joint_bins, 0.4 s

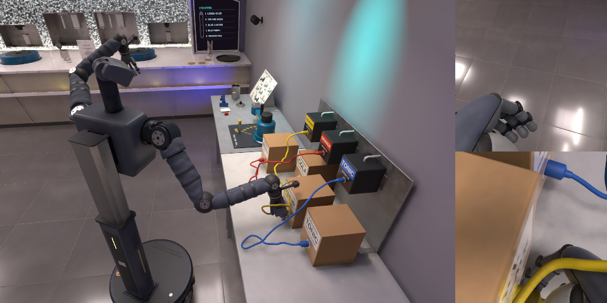R joints -18 35 59 83 27 -86 113, 231 -746 58, 65 -9 -76, -73 -38 -58, 18, tips 10 32 123, 24 65 125, 6 64 126, -11 43 56, -22 42 51. L joints 117 46 -85 73 86 -107 101, 598 324 517, 12 -47 -87, -33 -85 41, 44, tips 14 -17 125, 21 -77 125, 4 -76 126, -12 -77 121, -28 -79 109. Torso joints 813. Base. Camera -708 -813 1015, 77 30 -56, 37 -93 0

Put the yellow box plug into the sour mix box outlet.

126 126 130 132 128 126 129 8 128 128 128 128 128 128 128 128 128 128 128 128 128 128 128 128 128 128 128 128 128 128 118 128 128 128 128 128 128 128 128 128 128 128 128 128 128 128 128 128 128 128
